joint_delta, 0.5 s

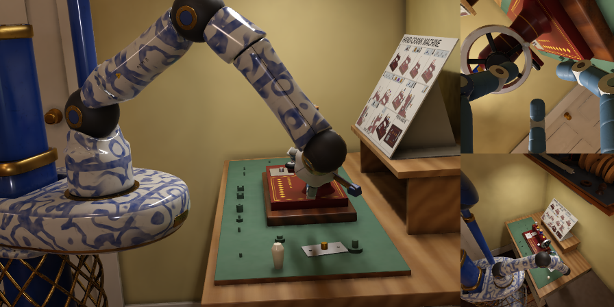R joints 8 52 8 94 53 79 104, 472 198 157, -34 85 -39, -82 -47 -31, 45, tips 0 -30 147, 27 15 147, -26 16 147. Torso joints 517. Base. Camera 797 -922 482, -41 88 -23, 91 40 -7

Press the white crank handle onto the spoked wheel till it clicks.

R479365453597340327266499t500500500i500500500m501500500 B500500500
